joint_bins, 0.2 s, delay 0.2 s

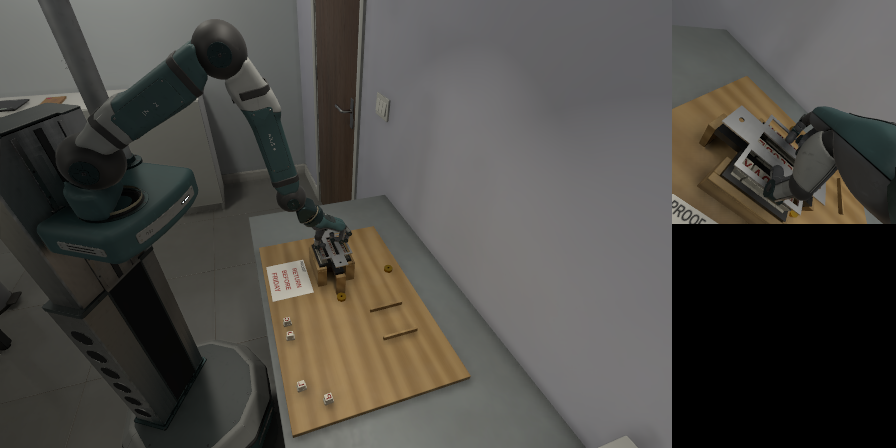R joints -28 50 118 -26 -2, 498 250 113, 1 -2 -100, 87 50 0, 25, tips 16 19 107, 17 75 108, 6 44 63. Torso joints 790. Base. Camera 667 -475 773, -17 77 -61, 98 22 1

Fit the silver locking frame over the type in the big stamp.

128 128 128 128 128 61 127 119 130 127 137 130 128 127 128 128 128 128 128
